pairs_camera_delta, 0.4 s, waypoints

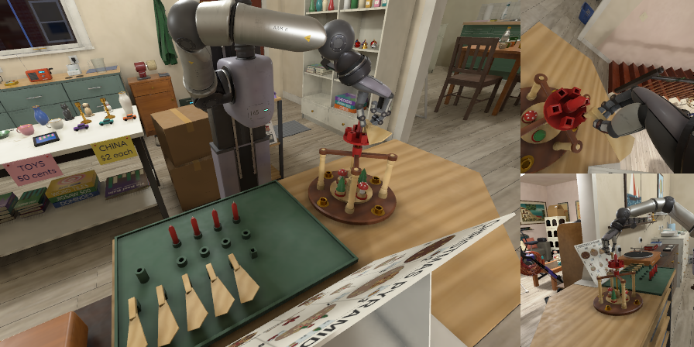R 255 -120 575, 7 84 53, 100 -4 -6, 9, tips 13 27 105, 20 48 106, 6 47 106, -9 36 49. Base. Camera 485, -7 -84 -54

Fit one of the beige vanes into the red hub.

position x=+1 y=+3 z=+1 rotation rx=+1.0 ry=-0.4 rz=-0.7 grip=-9 thumb thumb_x=+0 thumb_y=+6 thumb_z=-1 index index_x=+0 index_y=-2 index_z=-1 middle middle_x=+0 middle_y=-3 middle_z=-1 ring ring_x=+0 ring_y=+0 ring_z=+0 | base forward=+0 left=+0 turn_left=+0.0
